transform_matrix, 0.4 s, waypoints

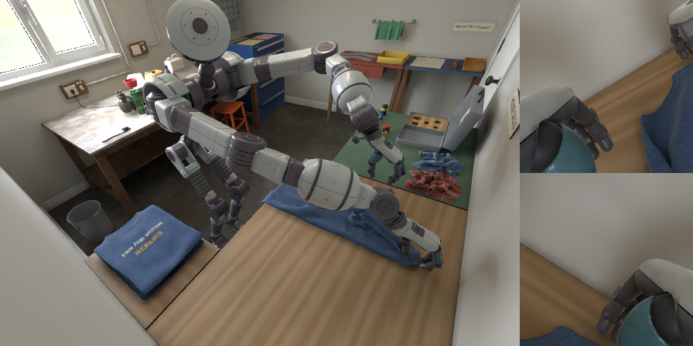R 1119 -107 39, 17 0 -99, 99 0 17, 21, tips 21 36 153, 30 77 155, 6 77 154. L 919 134 129, 0 -1 -100, -100 -8 0, 47, tips 22 -24 154, 30 -91 155, 6 -92 155. Base. Camera 1018 -730 797, -51 59 -63, 80 60 -8
right matrix: -0.002 0.986 0.169 1.119 1.000 0.002 0.002 -0.107 0.002 0.169 -0.986 0.039; gripper: 0.021; thumb: 0.021 0.036 0.153; index: 0.030 0.077 0.155; middle: 0.006 0.077 0.154
left matrix: 0.078 -0.997 -0.003 0.919 -0.997 -0.078 -0.008 0.134 0.007 0.004 -1.000 0.129; gripper: 0.047; thumb: 0.022 -0.024 0.154; index: 0.030 -0.091 0.155; middle: 0.006 -0.092 0.155
base: 0.000 0.000 0.000

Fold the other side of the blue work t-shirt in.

right matrix: -0.006 0.992 0.128 1.086 1.000 0.006 0.001 -0.139 0.000 0.128 -0.992 0.100; gripper: 0.028; thumb: 0.021 0.033 0.153; index: 0.030 0.082 0.155; middle: 0.006 0.083 0.154
left matrix: 0.126 -0.992 -0.002 0.921 -0.992 -0.126 -0.008 0.131 0.007 0.003 -1.000 0.127; thumb: 0.021 -0.024 0.154; middle: 0.005 -0.092 0.155
